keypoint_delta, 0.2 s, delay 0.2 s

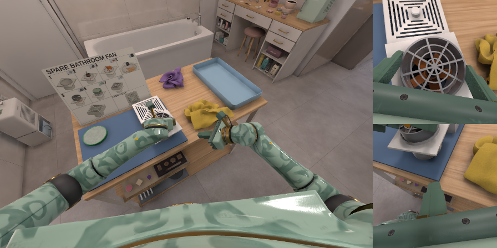R 65 531 312, -70 62 35, 46 2 89, 0. L -121 529 387, -11 71 70, 99 1 14, 104. Base. Camera 635, 0 82 57, 100 0 0

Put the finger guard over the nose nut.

R500500500 L501495501491500498510500501 B500500500
